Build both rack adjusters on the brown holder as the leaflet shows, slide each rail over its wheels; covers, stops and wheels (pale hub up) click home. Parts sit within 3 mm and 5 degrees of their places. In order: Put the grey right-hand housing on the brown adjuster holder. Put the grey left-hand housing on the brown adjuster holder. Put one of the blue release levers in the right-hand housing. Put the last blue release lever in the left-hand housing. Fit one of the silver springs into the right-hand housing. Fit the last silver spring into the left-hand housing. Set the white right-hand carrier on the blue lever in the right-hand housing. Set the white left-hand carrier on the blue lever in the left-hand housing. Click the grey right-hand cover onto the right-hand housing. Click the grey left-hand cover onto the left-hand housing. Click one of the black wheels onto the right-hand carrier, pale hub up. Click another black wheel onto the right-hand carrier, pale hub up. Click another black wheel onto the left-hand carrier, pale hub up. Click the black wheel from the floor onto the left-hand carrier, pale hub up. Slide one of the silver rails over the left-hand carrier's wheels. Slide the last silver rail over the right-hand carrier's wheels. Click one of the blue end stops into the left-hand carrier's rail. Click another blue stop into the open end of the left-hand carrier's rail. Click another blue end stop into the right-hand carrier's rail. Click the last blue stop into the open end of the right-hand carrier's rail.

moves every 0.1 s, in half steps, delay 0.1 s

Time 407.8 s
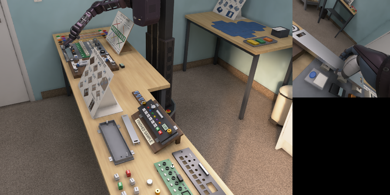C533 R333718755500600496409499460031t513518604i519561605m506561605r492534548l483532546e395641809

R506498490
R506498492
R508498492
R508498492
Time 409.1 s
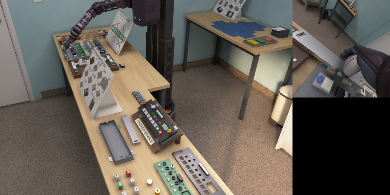C533 R336718750500600496409499460031t513518604i519561605m505561605r492534548l483532546e394643807

R520496459
R523496454
R524498452
R523498454
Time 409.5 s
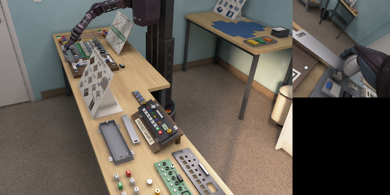C533 R339718741500600496409499460031t513518604i519561605m506561605r492534548l483532546e394644803

R523498454
R523498454e496504472
R524498452e496502470
R524496452
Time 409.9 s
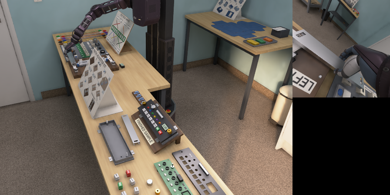C533 R343718733501600496409499460031t513518604i519561605m506561605r492534548l483532546e393646798

R523496456
R520496459
R519498464498500501500
R515498471
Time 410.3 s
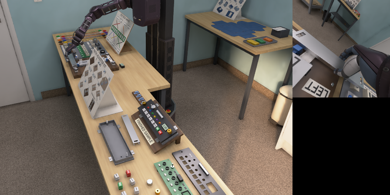C533 R348718722500600496409499460031t513518604i519561605m506561605r492534548l483532546e393647791

R512498478
R510498485
R508498492
hold
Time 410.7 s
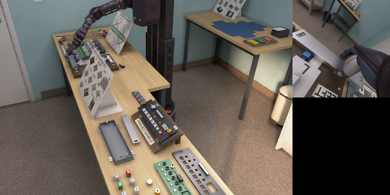C533 R350718718500600495409498460031t513518604i519561605m506561605r492534548l483532546e393648788

R502498499
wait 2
R505498496
R506496492
R507496490
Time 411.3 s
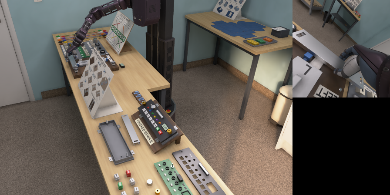C533 R350718718500600495409498460031t513518604i519561605m506561605r492534548l483532546e393648788

R506498490
R506498490
R507498490
R507496490
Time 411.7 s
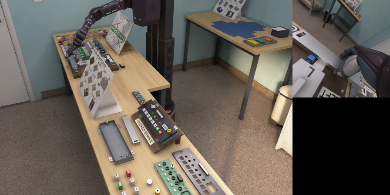C533 R351718715500600495409498460031t513518604i519561605m506561605r492534548l483532546e393649786

R506498492
R506498492
R506498490
R507496490
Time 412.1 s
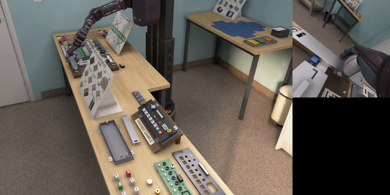C533 R352718713500600495409498460031t513518604i519561605m506561605r492534548l483532546e394649785

R507496490
hold
hold
hold
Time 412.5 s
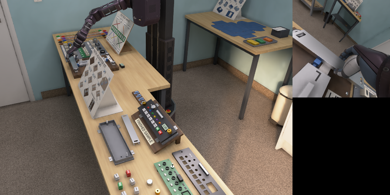C533 R352718712500600495409498460031t513518604i519561605m506561605r492534548l483532546e394649784

R505498495
R507498488
R511498480
R514498475
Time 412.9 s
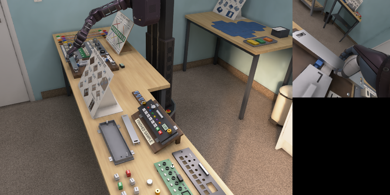C533 R353718710500600495409498460031t513518604i519561605m506561605r492534548l483532546e394650782

R515498473e499494475
R512498476e500496477
R509496481
R509498487
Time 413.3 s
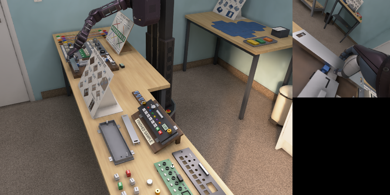C533 R355718705500600495409498460031t513518604i519561605m506561605r492534548l483532546e394649778

hold
hold
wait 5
R502498499502500501500t502523493i499488497m500488496
Rt501500500i500499500m500499500
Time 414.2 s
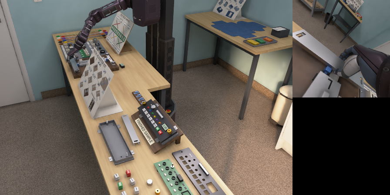C533 R356718704500600495409498460031t513518604i519561605m506561605r492534548l483532546e394650777

R502498499500500500500t500498500i500502500m500502500
Rt500497500i500504500m500504500
Rt500492499i500509500m500509500r500500502l500500501
Rt500493500i500507500m500507500r500500503l500500503
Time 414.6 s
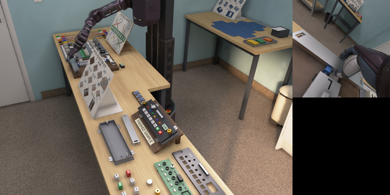C533 R356718704500600496409498460037t513514604i519563605m506563605r492534548l483532546e394650777

Rt500497500i500502500m500502500r500499503
Rt500502500r499501504l500500502
R504496499t500503500i501498500r499501503
R504490499r500501503l500500501
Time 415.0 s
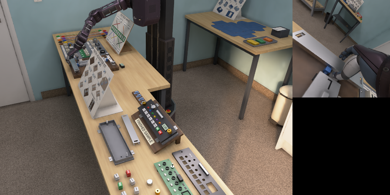C533 R356718704500600496409499460046t513509604i519568605m506568605r492534553l482532549e394650777

R502480499
R502470501l500501501
R502464501r500499501
R502460499
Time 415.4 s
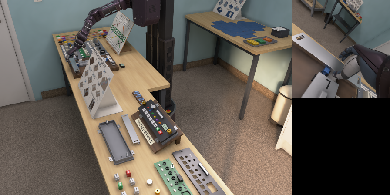C533 R356714704500600496409498460044t513511604i520567605m506568605r492534555l482533550e393647778

R502464499
R502472499
R504482499
R502492499
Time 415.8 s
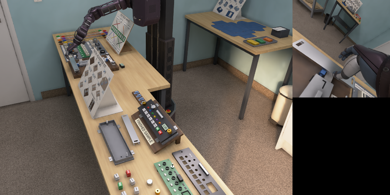C533 R356707704500600496409498460044t513511604i520567605m506568605r492533556l482533550e392645779

hold
hold
hold
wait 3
R493482512500504500500
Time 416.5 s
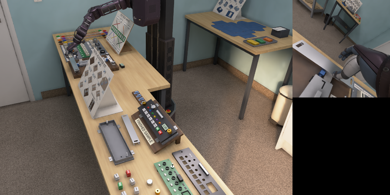C533 R356707704500600496409499460044t513511604i520567605m506568605r492533556l482533550e392645779

R483466528500508500500
R473448543502514499500
R463434554502518501500e488458539
R457422562502520501500
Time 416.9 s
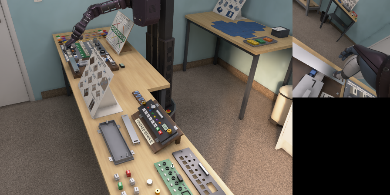C533 R350697712500600496405499468044t513511604i520567605m506568605r492533556l482533550e390639786

R452418567502522499500
R451416570502524499500
R451416570502524499500
R453416569502524499500
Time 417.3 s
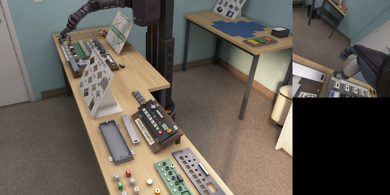C533 R339680727499600497401499484044t513511604i520567605m506568605r492533556l482533550e389631795

R453416569502522499500e500448531
R453416569502522499500
R453416569502524499500
R454420567502524499500
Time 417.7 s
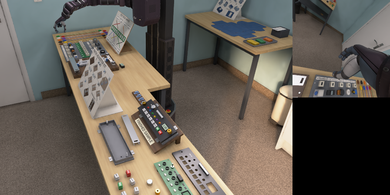C533 R329663742500600498400500501044t513511604i520567605m506568605r492533556l482533550e389622800

R455424562502520499500e505428505
R463434552502518499500e508410500
R469440546502516501500e507430494
R480456533502512501500e505464495
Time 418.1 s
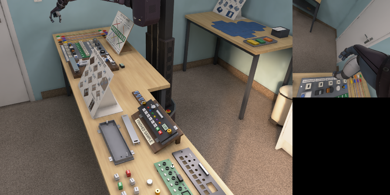C533 R321650752500600499401501513044t513511604i520567605m506568605r492533556l482533550e390610800

R484470525502508501500e503480495
R493484512
hold
R504498499500500500500
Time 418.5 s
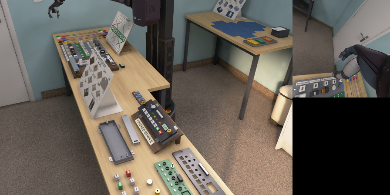C533 R318645757500600500402500518044t513511604i520567605m506568605r492533556l482533550e391605799

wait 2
B499505503
B497513509
B494522516
B491531522
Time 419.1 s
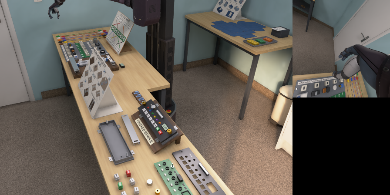C533 R319646754501600500401501517044t513511604i520567605m506568605r492533556l482533550e393605796

B488540529
B486547534
B485552538
R502498501 B483558542
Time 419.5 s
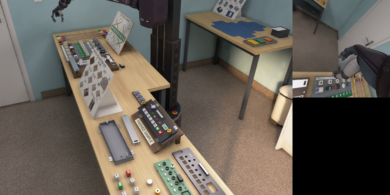C533 R338645724500600500400500508044t513511604i520567605m506568605r492533556l482533550e409604771

B481562545
B480565547
B480566548
B479567549
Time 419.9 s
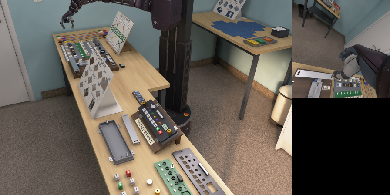C533 R369645686500600500400500494044t513511604i520567605m506568605r492533556l482533550e433604742

B480565548
B481562546
B482559543
B483555539
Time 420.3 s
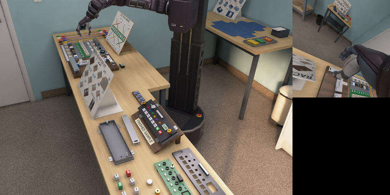C533 R406645652500600500402500480044t513511604i520567605m506568605r492533556l482533550e461605717

B485550536
B488542531
B490535525
B493526519
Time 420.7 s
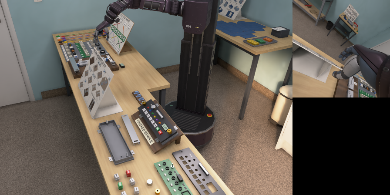C533 R433645633500600500404500471044t513511604i520567605m506568605r492533556l482533550e478605704

B496517512
B498508506
hold
hold
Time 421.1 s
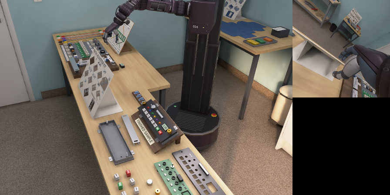C533 R445645625500600500406500467044t513511604i520567605m506568605r492533556l482533550e487605698

hold
hold
hold
hold
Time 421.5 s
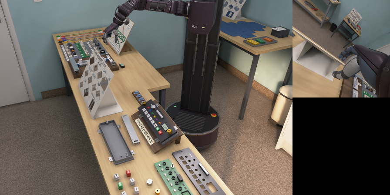C533 R444645625500600500406500467044t513511604i520567605m506568605r492533556l482533550e487605698

hold
hold
B503502500
B508507500
B516513500
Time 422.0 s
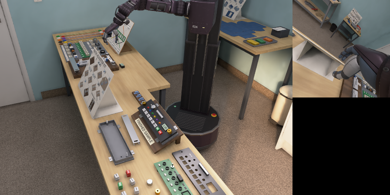C533 R445645624500600500406500467044t513511604i520567605m506568605r492533556l482533550e487605697

B523518500
B529523500
B535529500
B541533500
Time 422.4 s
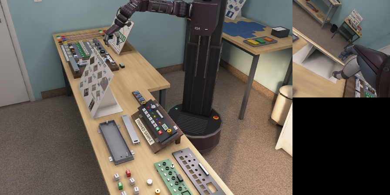C533 R448645614500600500406500467044t513511604i520567605m506568605r492533556l482533550e490605687

B545536500
B549539500
B553542499
B554543499
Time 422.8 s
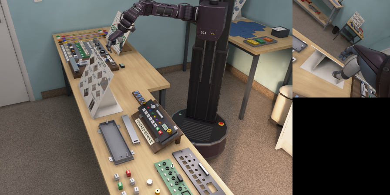C533 R455645590500600500406500467044t513511604i520567605m506568605r492533556l482533550e497605663

B554543500
B555544500
B554543500
B551541500
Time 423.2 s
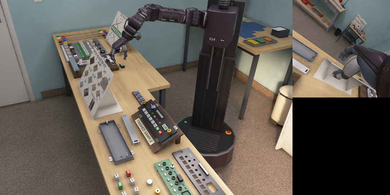C533 R464645558500600500406500467044t513511604i520567605m506568605r492533556l482533550e508605628

B548539500
B545536500
B541532500
B535528500
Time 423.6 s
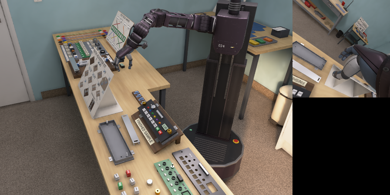C533 R472645533500600500406500467044t513511604i520567605m506568605r492533556l482533550e515605604

B529523500
B523518500
B515512499
B508507499
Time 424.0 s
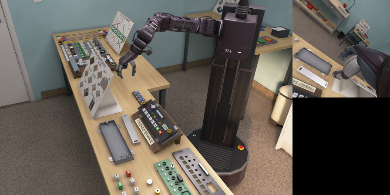C533 R476645519500600500406500467044t513511604i520567605m506568605r492533556l482533550e518605593

hold
hold
hold
hold
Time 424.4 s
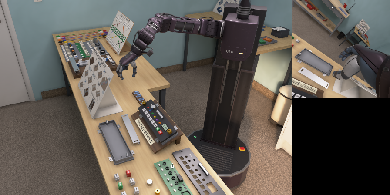C533 R476645518500600500405500467044t513511604i520567605m506568605r492533556l482533550e519605591

hold
R504502501
R503514503e499516502
R501530504e500532500
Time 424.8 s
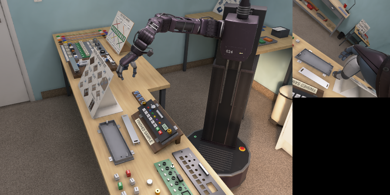C533 R477646517500600500406500467044t513511604i520567605m506568605r492533556l482533550e519606591

R502544501e500546500
R502552499e498552501
R502546499e498546501
R502538501e500538500
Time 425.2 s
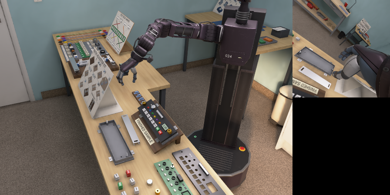C533 R476656517500600500406500467044t513511604i520567605m506568605r492533556l482533550e519615591

R504538501e501540502
R504540501e500544500
R502538501e500542500
R502526501e502538499
